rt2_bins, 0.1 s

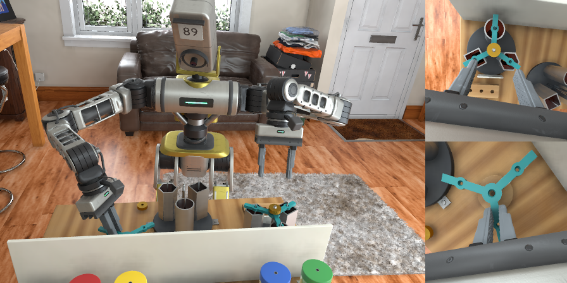R 554 -189 62, 11 33 -94, 94 -33 0, 11. L 496 210 217, 34 -1 -94, -3 -100 1, 60. Base. Camera 1234 11 675, -89 4 -45, 2 100 6

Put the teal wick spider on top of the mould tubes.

0 124 132 144 128 128 128 254 128 128 128 128 128 128 117 128 128 128
